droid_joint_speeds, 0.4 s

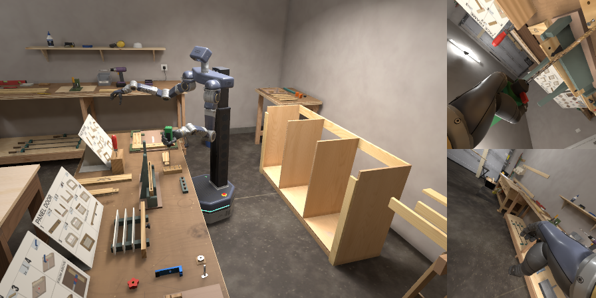R joints 61 67 -55 64 20 -58 42, 628 -602 234, 31 -22 -93, 64 -68 37, 76, tips 15 1 125, 21 92 125, 4 92 126, -13 93 122, -27 91 108. L joints 30 12 4 102 31 -29 -123, 545 493 232, 55 84 2, -84 54 6, 0, tips 16 -36 119, 20 -50 123, 5 -43 120, -12 -48 119, -29 -62 109. Torso joints 570. Base. Camera 1050 1987 924, -47 -77 -42, -86 51 3

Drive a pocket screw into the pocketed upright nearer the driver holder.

[0.00, 0.00, 0.00, 0.00, 0.00, 0.00, 0.00, 0.20, 0.000, 0.000, 0.000, 0.000, 0.000, 0.000, 0.000, 0.000, 0.000, 0.000, 0.000, 0.000, 0.000, 0.000, 0.000, 0.03, 0.03, -0.01, -0.08, 0.08, 0.03, -0.09, 1.00, 0.000, 0.000, 0.000, 0.000, 0.000, 0.000, 0.000, 0.000, 0.000, 0.000, 0.000, 0.000, 0.000, 0.000, 0.000, 0.000, 0.000, 0.000, 0.000]
